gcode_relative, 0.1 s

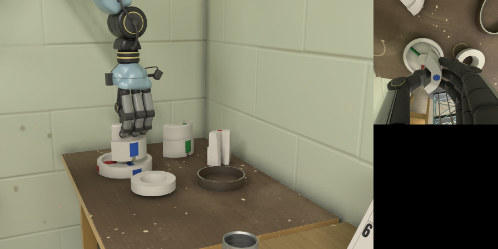R 689 -43 912, -1 -1 -100, -28 -96 1, 20, tips 0 -21 175, 30 14 177, 0 22 177, -30 14 177. Camera -86 -903 1206, 74 63 -24, 65 -76 0

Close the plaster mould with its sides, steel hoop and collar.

G91 G1 X0.1 Y0.0 Z-3.1 A0.0 B0.0 C0.0 S4.9
